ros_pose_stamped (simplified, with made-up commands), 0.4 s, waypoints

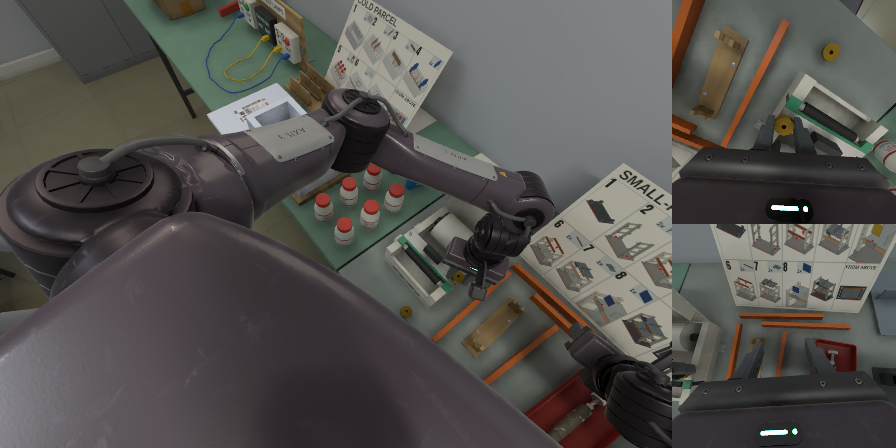R 465 -246 197, 64 -5 -76, -7 -100 0, 59. L 467 -9 97, 0 0 -100, -26 97 0, 25. Base. Camera 105 42 767, 36 33 -87, 67 -75 0
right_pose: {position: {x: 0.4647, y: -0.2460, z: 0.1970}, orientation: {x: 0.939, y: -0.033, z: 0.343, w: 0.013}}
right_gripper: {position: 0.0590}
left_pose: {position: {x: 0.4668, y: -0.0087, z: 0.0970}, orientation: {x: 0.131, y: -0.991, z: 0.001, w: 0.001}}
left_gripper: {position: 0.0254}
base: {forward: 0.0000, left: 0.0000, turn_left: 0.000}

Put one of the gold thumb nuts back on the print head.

right_pose: {position: {x: 0.4644, y: -0.2459, z: 0.1972}, orientation: {x: 0.939, y: -0.033, z: 0.343, w: 0.013}}
left_pose: {position: {x: 0.4666, y: -0.0079, z: 0.0927}, orientation: {x: 0.131, y: -0.991, z: 0.001, w: 0.001}}
left_gripper: {position: 0.0003}
base: {forward: -0.0001, left: -0.0001, turn_left: 0.000}
